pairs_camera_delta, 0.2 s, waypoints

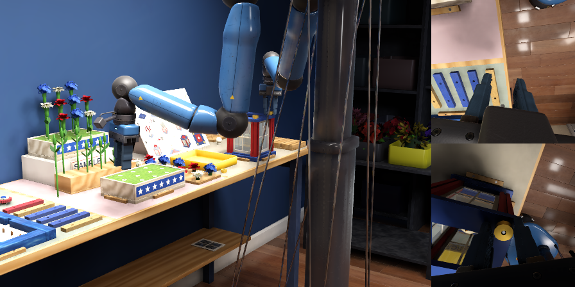R 237 -138 2544, -1 98 21, 99 4 -16, 31. L -274 60 1728, -6 98 21, 60 21 -77, 33. Base. Camera 1425, 0 -98 -21

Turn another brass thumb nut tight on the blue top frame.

R: position x=+0 y=+0 z=-1 rotation rx=-0.1 ry=-0.2 rz=-0.1 grip=-31 | L: position x=+0 y=+0 z=+0 | base forward=+0 left=+0 turn_left=+0.0
